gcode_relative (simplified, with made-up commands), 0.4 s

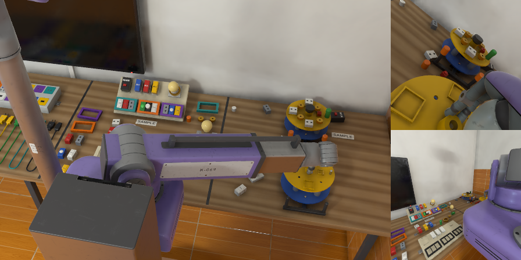R 400 -518 120, 0 1 -100, 100 -6 0, 18, tips 16 30 122, 24 62 123, 6 64 122, -8 29 64, -17 31 56. Base. Camera -623 -305 1312, 68 13 -72, 19 -98 0

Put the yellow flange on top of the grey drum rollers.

G91 G1 X-0.1 Y0.2 Z-12.9 A0.0 B0.0 C0.0 S3.8
